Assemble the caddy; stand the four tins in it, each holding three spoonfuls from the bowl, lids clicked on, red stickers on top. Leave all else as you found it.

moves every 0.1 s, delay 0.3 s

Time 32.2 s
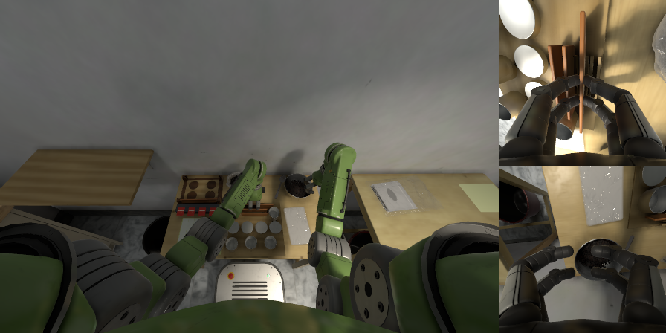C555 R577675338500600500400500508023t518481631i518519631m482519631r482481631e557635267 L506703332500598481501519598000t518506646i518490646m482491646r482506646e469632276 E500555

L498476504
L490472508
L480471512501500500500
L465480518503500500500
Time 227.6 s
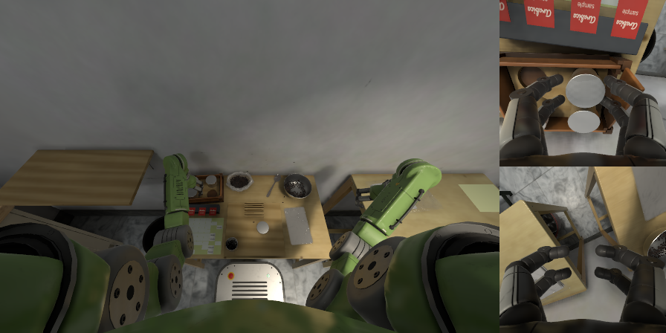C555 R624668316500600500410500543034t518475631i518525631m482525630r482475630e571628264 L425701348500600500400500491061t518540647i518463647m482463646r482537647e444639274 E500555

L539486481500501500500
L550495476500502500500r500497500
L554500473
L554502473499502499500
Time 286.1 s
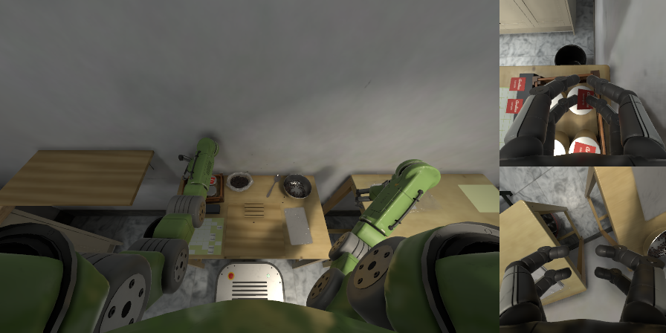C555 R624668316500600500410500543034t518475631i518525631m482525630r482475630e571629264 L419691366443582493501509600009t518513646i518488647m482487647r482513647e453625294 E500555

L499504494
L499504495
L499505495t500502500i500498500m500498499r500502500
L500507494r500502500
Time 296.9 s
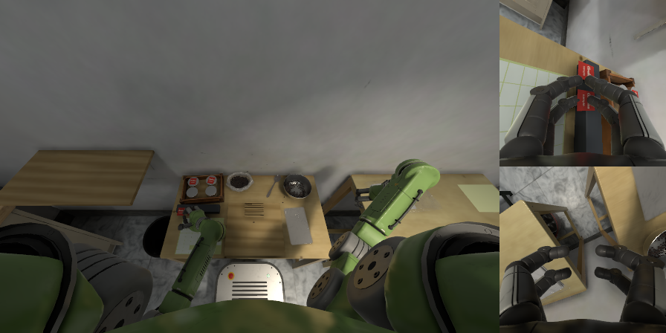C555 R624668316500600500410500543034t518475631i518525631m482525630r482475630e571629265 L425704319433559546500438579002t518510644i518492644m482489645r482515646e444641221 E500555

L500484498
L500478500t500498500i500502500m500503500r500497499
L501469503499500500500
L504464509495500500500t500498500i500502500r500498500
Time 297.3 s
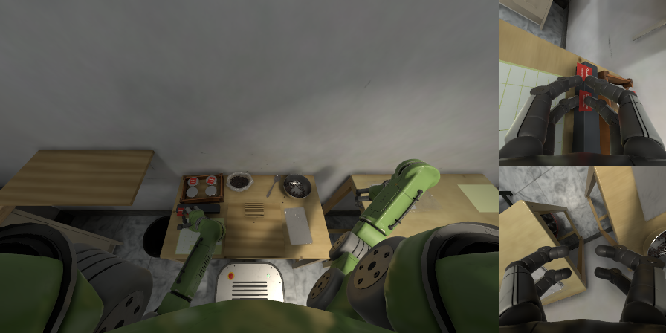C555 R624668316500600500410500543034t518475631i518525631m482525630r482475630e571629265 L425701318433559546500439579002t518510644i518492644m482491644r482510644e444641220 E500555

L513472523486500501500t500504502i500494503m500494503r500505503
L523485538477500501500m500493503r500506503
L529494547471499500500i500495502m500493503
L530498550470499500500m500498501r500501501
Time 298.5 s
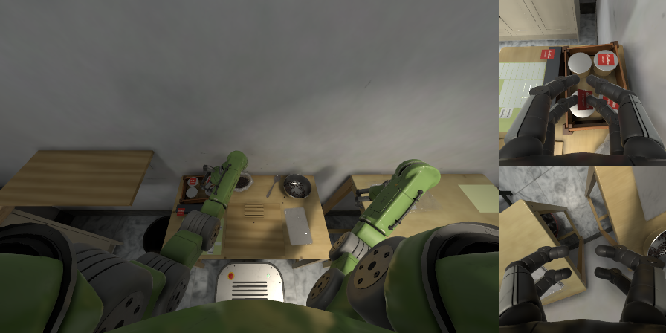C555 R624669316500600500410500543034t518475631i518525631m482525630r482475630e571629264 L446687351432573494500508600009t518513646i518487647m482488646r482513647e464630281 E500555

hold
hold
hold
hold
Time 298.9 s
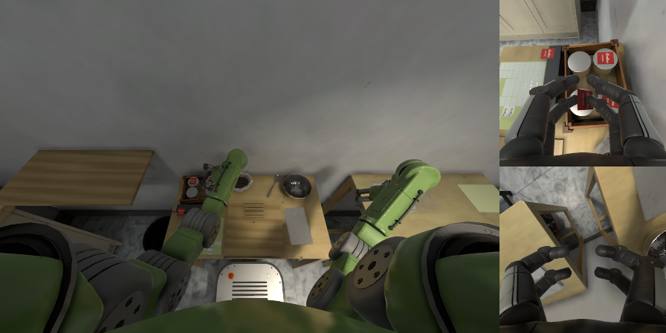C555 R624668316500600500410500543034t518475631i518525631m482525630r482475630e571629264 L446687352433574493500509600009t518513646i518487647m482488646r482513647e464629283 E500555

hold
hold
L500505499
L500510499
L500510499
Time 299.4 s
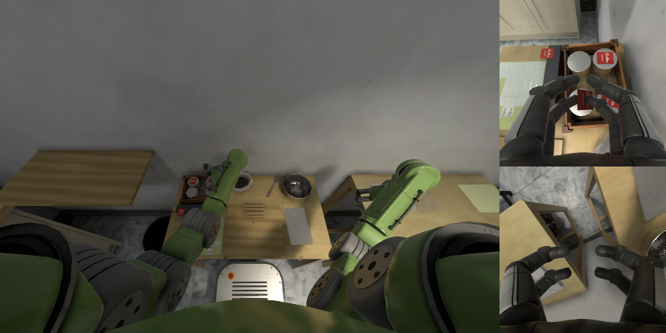C555 R624668316500600500410500543034t518475631i518525631m482525630r482475630e571629264 L446687352433574494500509600009t518513646i518487647m482488646r482513647e464629283 E500555

L500508498
L499506497
L499505495t500503500i500497500m500497500r500502499
L499504494
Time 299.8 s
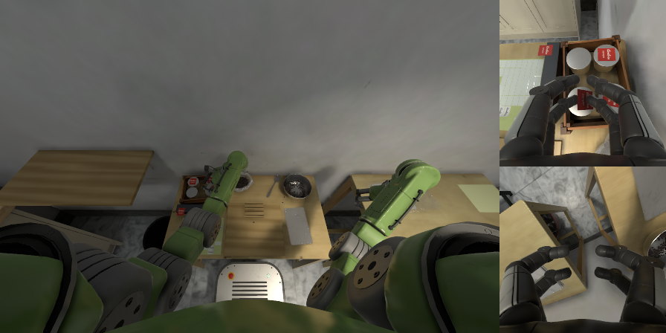C555 R624668316500600500410500543034t518475631i518525631m482525630r482475630e571629264 L447691352433574493500509600009t518513646i518487647m482488646r482513647e465630284 E500555

L499503493r500502500
L499504494
L499505496t500502500i500498500m500498500r500503500
L499506496r500503500
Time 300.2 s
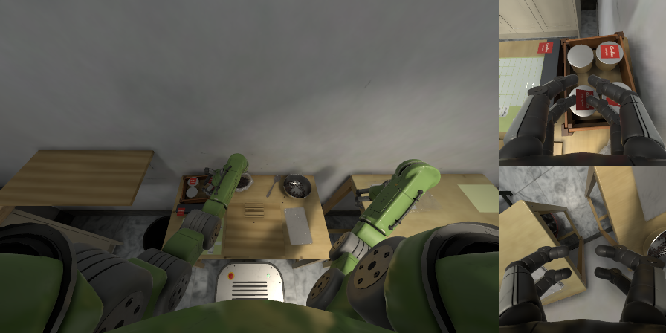C555 R624668316500600500410500543034t518475631i518525631m482525630r482475630e571629264 L447693350433574494500509600014t518515646i518485647m482485646r482514646e464631282 E500555

L499507495t500503500i500497500m500498500r500504500
L499507494i500497500m500498500r500504501
L499508493t500503500i500497500m500497500r500505502
L498507493t500503500i500496500m500496499r500506502
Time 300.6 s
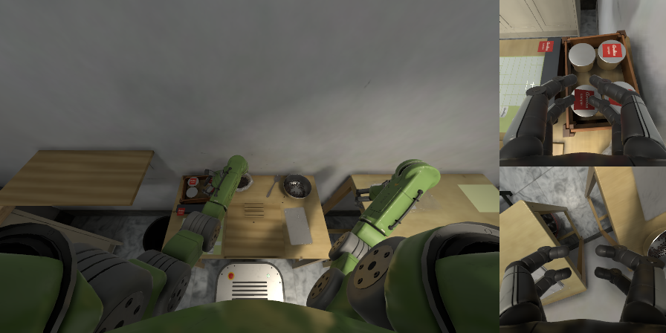C555 R624669316500600500410500543034t518475631i518525631m482525630r482475630e571629264 L447694349433574494500508600018t518517646i518483647m482482647r482517646e464632281 E500555

L498507493t500503500m500497499
L498505494t500504500i500496500r500508502
L498505494i500497500
Lr500507502
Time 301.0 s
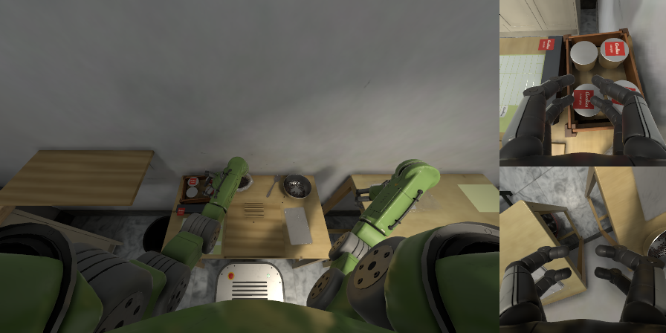C555 R624669316500600500410500543034t518475631i518525631m482525630r482475630e571629265 L447695348433574495500507600026t518521646i518479647m482478646r482522646e464632280 E500555

hold
L498505496
hold
hold
Lr500505503
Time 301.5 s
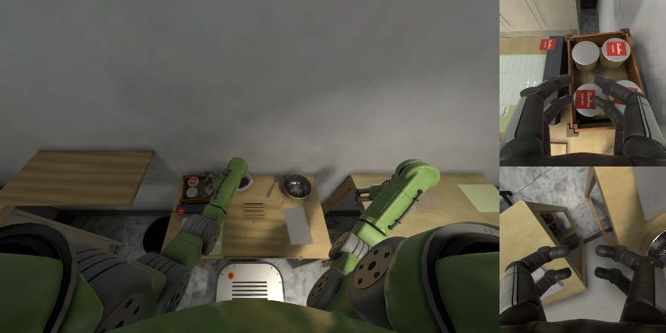C555 R624669316500600500410500543034t518475631i518525631m482525630r482475630e571629265 L447695348433574495500507600032t518524646i518476647m482476646r482525646e463633280 E500555

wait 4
L497500497
L498495497
L498495491
L499498485r500500499
L499502486r500496498
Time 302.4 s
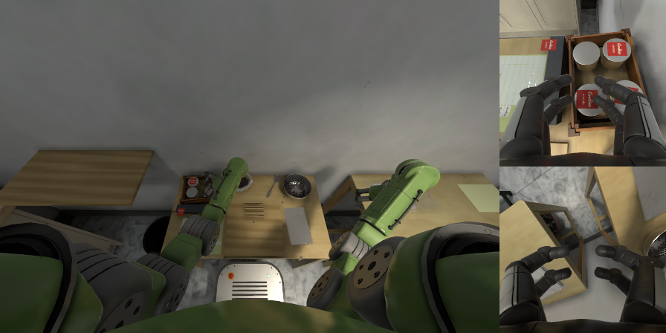C555 R624668316500600500410500543034t518475631i518525631m482525630r482475630e571629265 L447694347434575494500508600032t518524646i518476647m482476646r482526648e463633279 E500555

L499505492
L499506497r500497499
L499506498
L499506497499500500500
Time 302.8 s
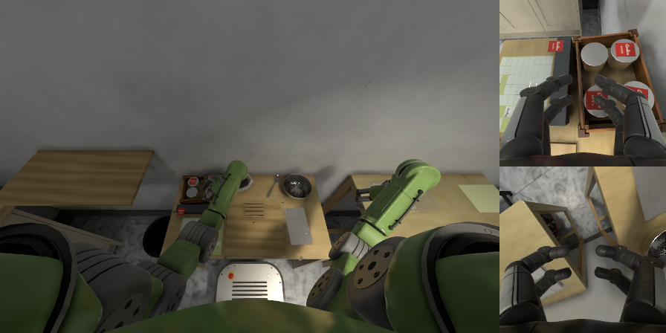C555 R624668316500600500410500543034t518475631i518525631m482525630r482475630e571629264 L447694342433574494500508600032t518524646i518476647m482476646r482527647e463634275 E500555

hold
Lr500500501
hold
hold
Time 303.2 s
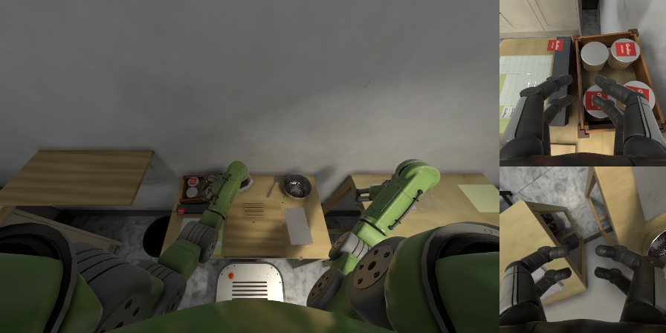C555 R624669316500600500410500543034t518475631i518525631m482525630r482475630e571629265 L447695343433574495500507600032t518524646i518476647m482476646r482524646e463634275 E500555

L499496497r500500502
L498487496499500500500t500498500i500502500m500502500r500499501
L494475494502500501500t500497499i500505499m500504499r500497499
L487471488506499503500t500491498i500514496m500513497r500488496
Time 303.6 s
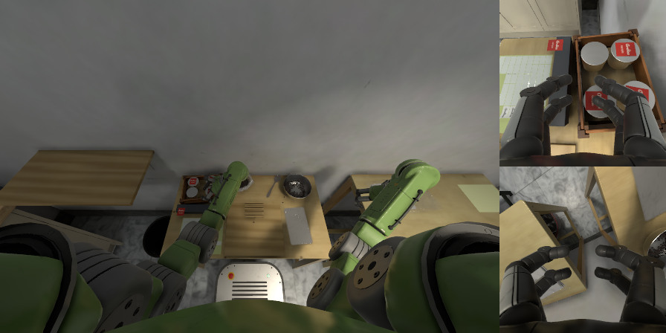C555 R624668316500600500410500543034t518475631i518525631m482525630r482475630e571629265 L447695343433574495500507600032t518524646i518476647m482476646r482524646e463634275 E500555

L473479475515498506500t500499500i500501500m500501500r500499500
L460491462524497509500t500502501i500496501m500497501
L450497454530496512500
L448498452532496513500
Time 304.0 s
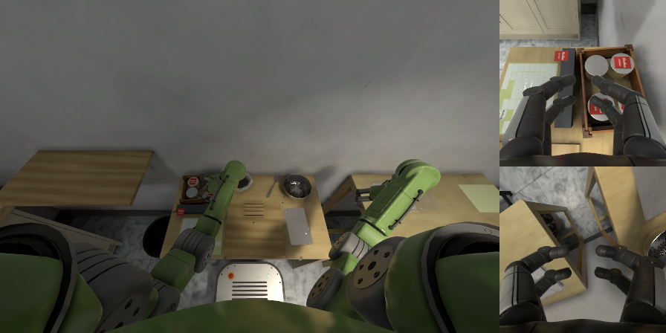C555 R624668316500600500410500543034t518475631i518525631m482525630r482475630e571629264 L443685339431573499500501600018t518518645i518484645m482483645r482518645e460634269 E500555

L451501455531496512500i500499500
L457507462528497511500
L471521474519498508500
L485533486510499505500
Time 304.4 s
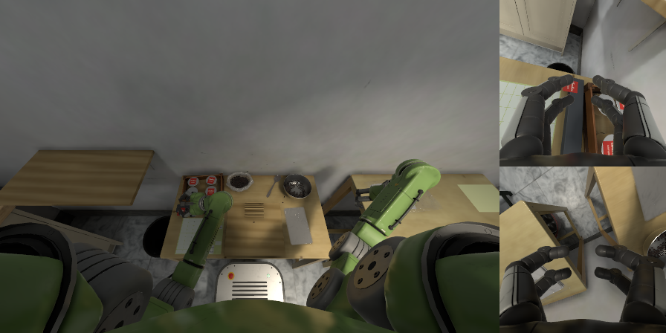C555 R624668316500600500410500543034t518475631i518525631m482525630r482475630e572629265 L421683319420554526498454589028t518522647i518478646m482478646r482522647e447640231 E500555

L494534494
L498526498
L499514499
hold
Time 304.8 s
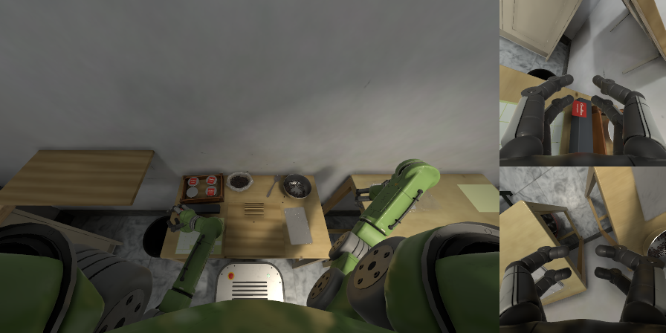C555 R624668316500600500410500543034t518475631i518525631m482525630r482475630e571629265 L412694312415542533500439579028t518522647i518478646m482478646r482522647e445641223 E500555

hold
hold
hold
hold
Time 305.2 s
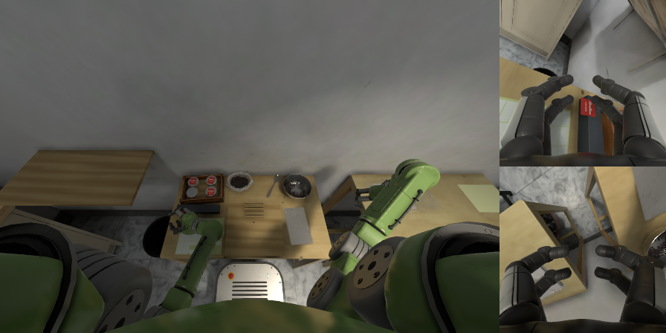C555 R624668316500600500410500543034t518475631i518525631m482525630r482475630e571629265 L412697312415542533500439579028t518522647i518478646m482478646r482522647e445641223 E500555

hold
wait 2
L500506504
L500513508501499500500
L499514510
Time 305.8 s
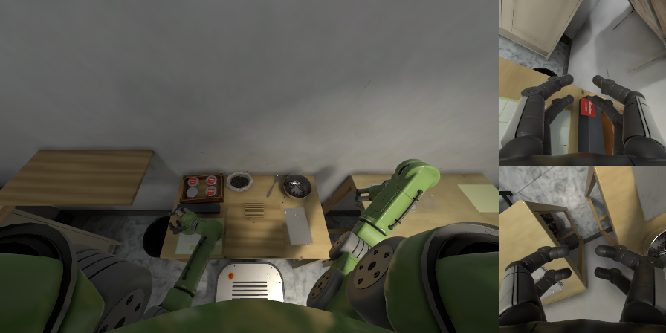C555 R624668316500600500410500543034t518475631i518525631m482525630r482475630e571629265 L412697312415542533500439579028t518522647i518478646m482478646r482522647e445641223 E500555

L499511510
L500507510
L500504509
L500501505
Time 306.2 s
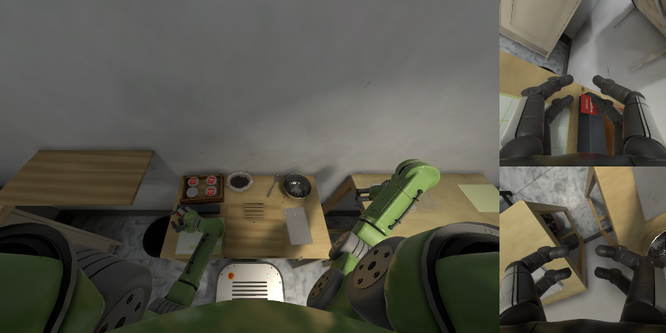C555 R624668316500600500410500543034t518475631i518525631m482525630r482475630e571629265 L412703316415541532500438579028t518522647i518478646m482478646r482522647e447643229 E500555

hold
L499499499
Lt500495500i500505500m500504500r500495500
hold
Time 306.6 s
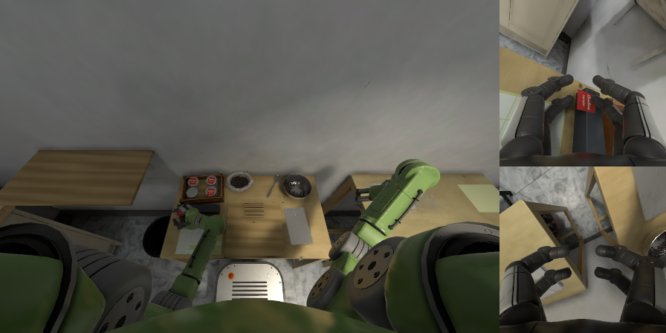C555 R624668316500600500410500543034t518475631i518525631m482525630r482475630e571629265 L412704319415541532500438579028t518522647i518478646m482478646r482522647e448644231 E500555

Lt500495500m500505500r500495500
Lt500495500i500505500m500505500r500495500
Lt500496500i500505500m500505500r500495500
Lt500499500i500501500m500501500r500499500
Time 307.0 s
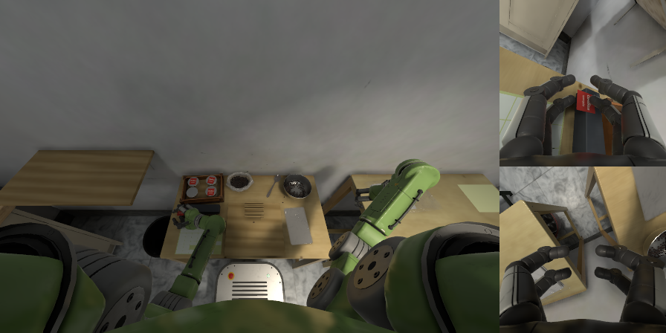C555 R624668316500600500410500543034t518475631i518525631m482525630r482475630e571629265 L412704319415542532500438579019t518517647i518482646m482482646r482518647e448644231 E500555

Lt500496499i500506498m500506498r500494498
Lt500494498i500508497m500508497r500491497
hold
hold
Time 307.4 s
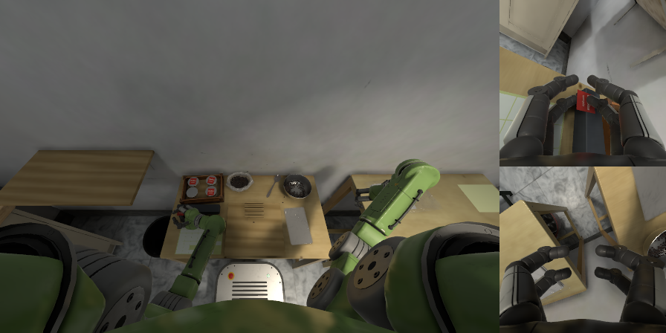C555 R624668316500600500410500543034t518475631i518525631m482525630r482475630e571629265 L412704319415542532500438579012t518514647i518486646m482485646r482514647e448644231 E500555

Lt500504502i500495503m500497502r500502501
Li500494503
Lm500496502
Lm500499501
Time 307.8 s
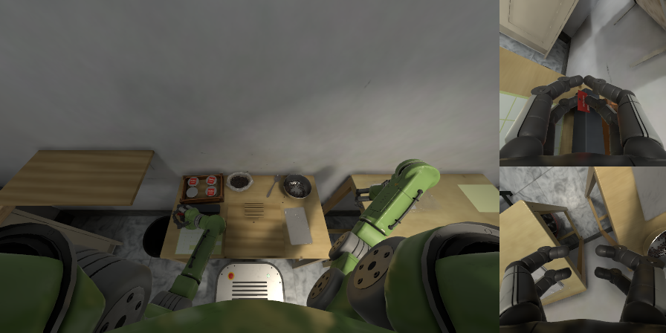C555 R624668316500600500410500543034t518475631i518525631m482525630r482475630e571629265 L412703319415541532500438578001t518509645i518492644m482489645r482511646e448644231 E500555

Lr500501501
hold
hold
L499495499r500499500
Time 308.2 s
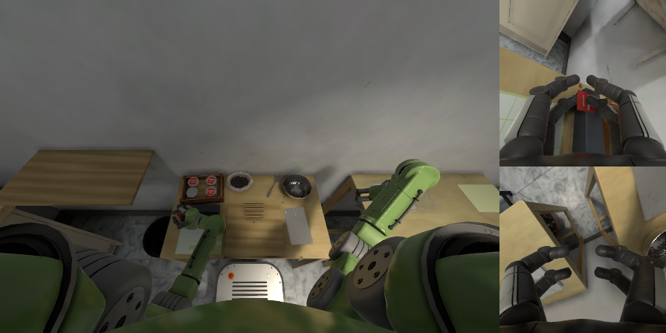C555 R624668316500600500410500543034t518475631i518525631m482525630r482475630e571629265 L412703319415541532500438579009t518512647i518487647m482487647r482513647e448644231 E500555

L500490498r500499499
L500486498
L499481499
L499473501499500500500
L501467505496500500500
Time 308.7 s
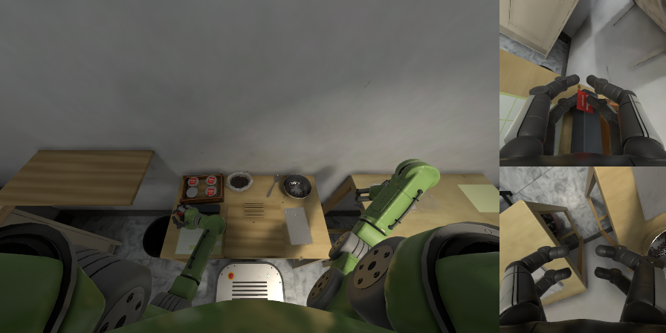C555 R624668316500600500410500543034t518475631i518525631m482525630r482475630e571629265 L412702318415542532500438579009t518513647i518487647m482487647r482513647e448644230 E500555

L506471517488500500500
L510480531479500501500
L513490544471500501500
L515497550467500500500
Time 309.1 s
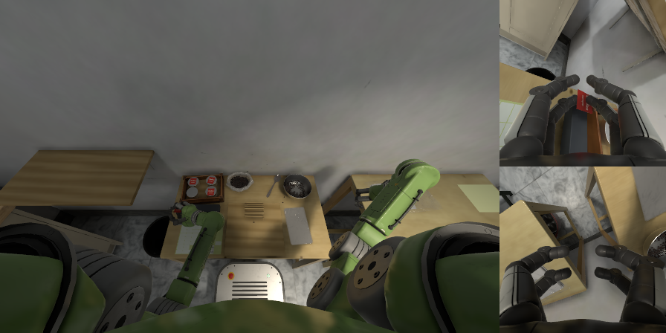C555 R624668316500600500410500543034t518475631i518525631m482525630r482475630e571629265 L413689320415544531500442582009t518513647i518487647m482487647r482513646e448642231 E500555

L515500548468500499500
L513500541472500499500
L509499529480500499500
L506499518487501499500
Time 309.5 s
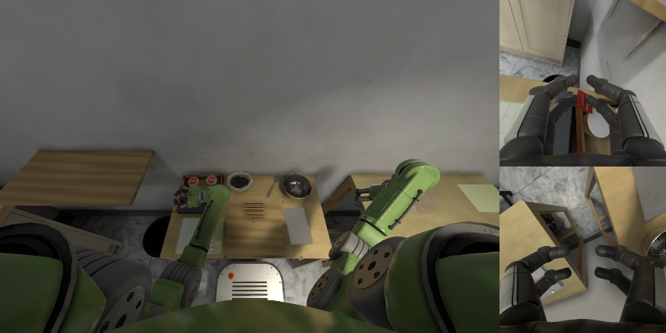C555 R624668316500600500410500543034t518475631i518525631m482525630r482475630e571629265 L419686338415551510500481598009t518513647i518487647m482487647r482513646e456639262 E500555

L503500508493501499500
hold
hold
hold
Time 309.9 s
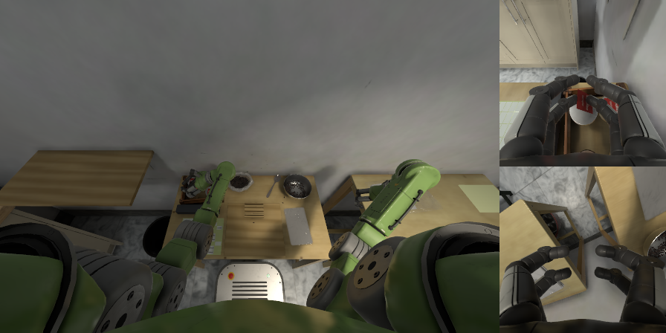C555 R624669316500600500410500543034t518475631i518525631m482525630r482475630e571629264 L422686348415552496500507600009t518513647i518487647m482487647r482513646e459634277 E500555

hold
hold
hold
hold
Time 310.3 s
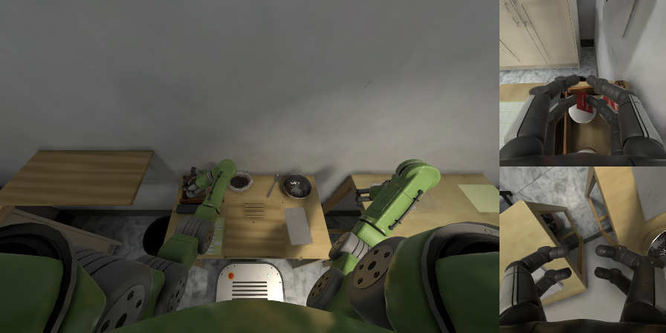C555 R624668316500600500410500543034t518475631i518525631m482525630r482475630e571629264 L423687349415553496500509600009t518513647i518487647m482487647r482513646e459633279 E500555

hold
L499505500
L500510501
L500511500
L499508499
L499506496
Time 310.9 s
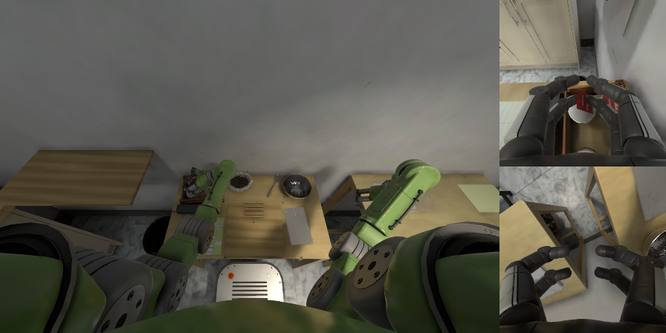C555 R624668316500600500410500543034t518475631i518525631m482525630r482475630e571629264 L423688350415553495500509600009t518513647i518487647m482487647r482513646e459634280 E500555

L499504495t500502500i500498500m500498500r500502500
L499504494t500503500
L499504494i500498500
L499504495
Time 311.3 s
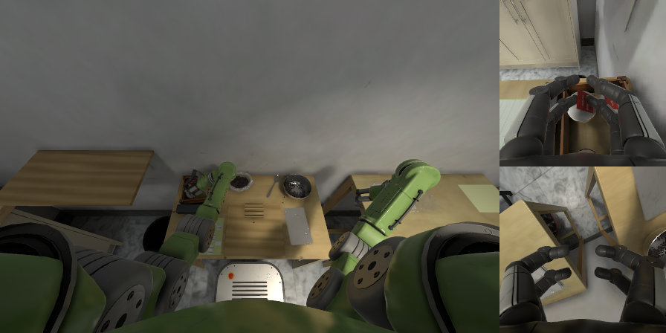C555 R624668316500600500410500543034t518475631i518525631m482525630r482475630e571629264 L423692349415553495500509600009t518513647i518487647m482487647r482513646e460634280 E500555

L500505496t500502500i500498500m500497500r500502500
L499506495i500498500m500497499r500502500
L499507494i500498500m500497499r500502500
L499507493t500503500i500497500m500497499r500503500
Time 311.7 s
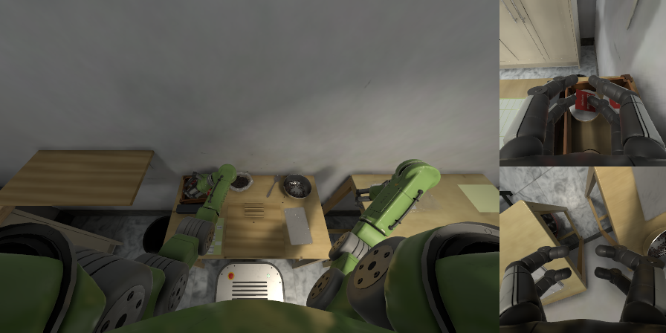C555 R624668316500600500410500543034t518475631i518525631m482525630r482475630e571629264 L423693348415553496501508600014t518516647i518485647m482485647r482516647e459635279 E500555

L499507493i500497500r500503501
L499505495t500504500i500495500m500497500r500505501
L498505495i500497500m500498500
L498505494t500504500i500495500m500496500r500508501
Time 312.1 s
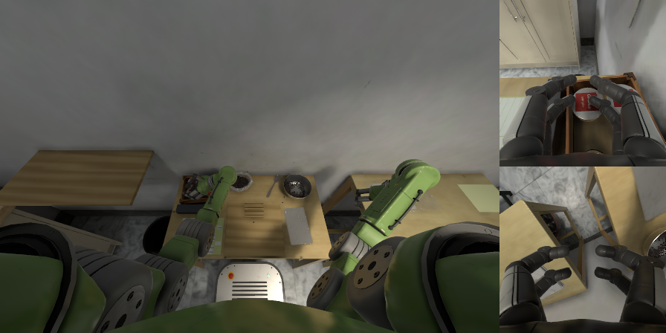C555 R624669316500600500410500543034t518475631i518525631m482525630r482475630e571629264 L423695346415552496501508600020t518518647i518482647m482480646r482519646e459636278 E500555

L499505494
Lr500507501
Lr500507501
hold
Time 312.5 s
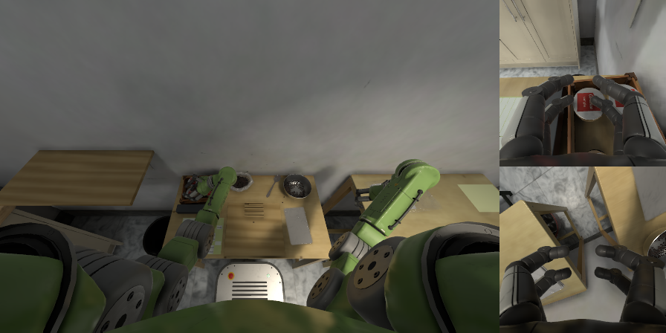C555 R624669316500600500410500543034t518475631i518525631m482525630r482475630e571629265 L423695346415552497501507600030t518523647i518477647m482477646r482523646e459636277 E500555

Lr500506502
L499504497
Lr500506503
L499503497
L498496497
L498487497t500503500i500498500m500498500r500509502
L499475495t500508500i500492500m500492500r500513501
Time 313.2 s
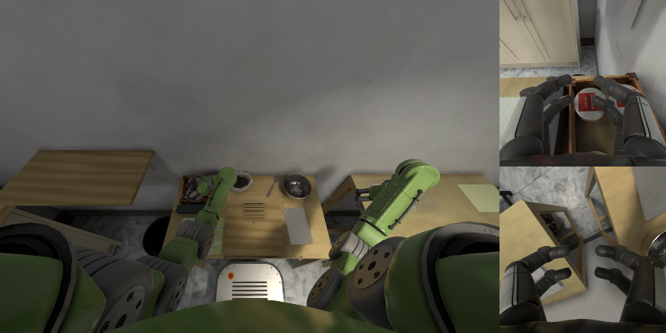C555 R624669316500600500410500543034t518475631i518525631m482525630r482475630e571629265 L423694345415552496500508600032t518524647i518476647m482476646r482524646e459636277 E500555

L502468488t500509500i500492500m500492500r500506499
L507471473r500501499
L511476458m500497500r500498499
L513480450
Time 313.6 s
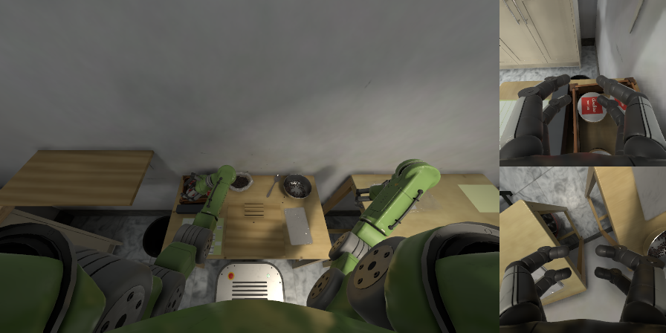C555 R624668316500600500410500543034t518475631i518525631m482525630r482475630e571629264 L423687343415553496501509600041t518529647i518472647m482471647r482534648e459636273 E500555

L513482450
L512483453
L511484457
L508488466
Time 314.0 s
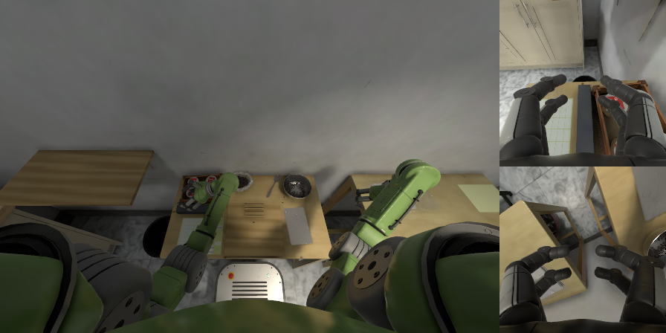C555 R624668316500600500410500543034t518475631i518525631m482525630r482475630e571629265 L429676324415553497502508600050t518533647i518467647m482467647r482534647e455635254 E500555

L505492476
L502496488
hold
L499500499
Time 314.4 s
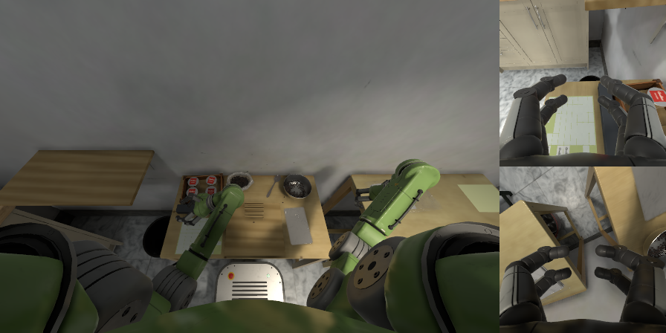C555 R624668316500600500410500543034t518475631i518525631m482525630r482475630e571629265 L432671311415553497502508600050t518533647i518467647m482467647r482534647e452632244 E500555

hold
hold
hold
hold
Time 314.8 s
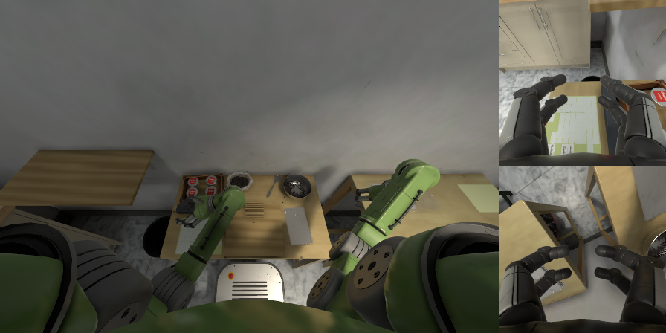C555 R624668316500600500410500543034t518475631i518525631m482525630r482475630e571629265 L433671309415553496501509600050t518533647i518467647m482467647r482534647e451630243 E500555

hold
hold
hold
hold
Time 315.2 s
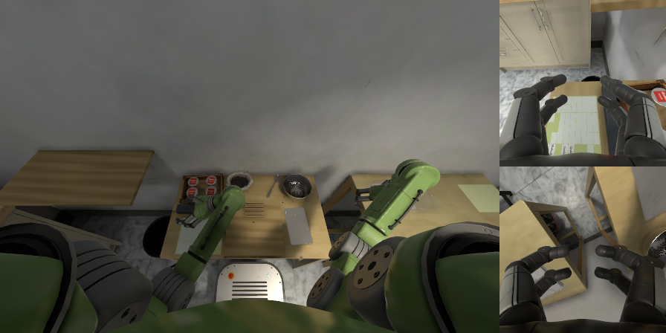C555 R624668316500600500410500543034t518475631i518525631m482525630r482475630e571629265 L433671309415553496500509600050t518533647i518467647m482467647r482534647e451630243 E500555

hold
hold
hold
hold
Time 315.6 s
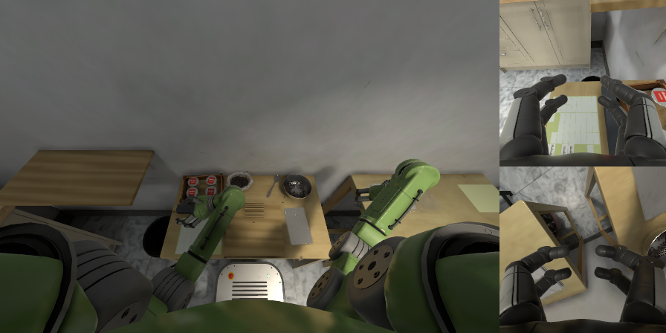C555 R624668316500600500410500543034t518475631i518525631m482525630r482475630e571629265 L433671309415553496500509600050t518533647i518467647m482467647r482534647e451630243 E500555

done
